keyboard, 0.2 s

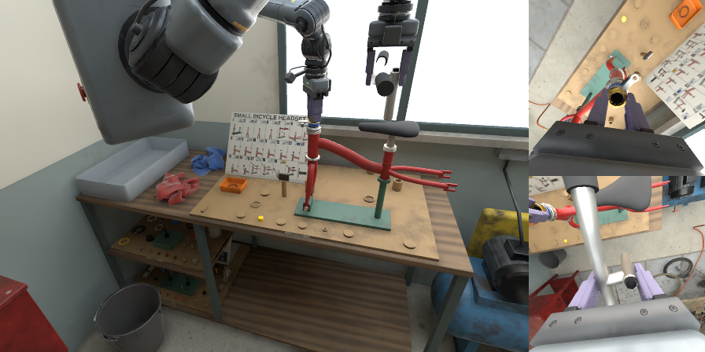R 274 159 695, 1 100 0, 95 -1 -33, 61. L 144 309 899, 0 100 0, -22 0 98, 31. Base. Camera 698, -3 50 86, 100 6 0

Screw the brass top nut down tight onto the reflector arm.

R> x10 L> e22 x31
